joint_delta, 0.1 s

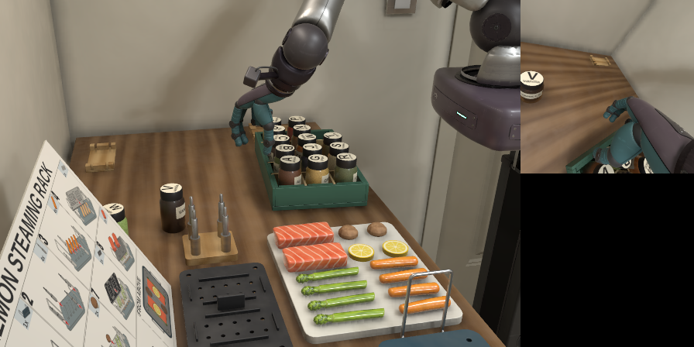R joints 40 59 61 114 77 -73 -53, 520 -29 987, -1 0 -100, 62 -79 -1, 56, tips 15 11 125, 24 82 125, 6 83 125, -10 40 66, -21 39 59. Torso joints 804. Base. Camera 632 997 1408, -11 -90 -43, -99 12 1

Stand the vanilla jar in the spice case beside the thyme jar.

R406548486361520480451500t500500500i500500500m500500500r500500500l500500499
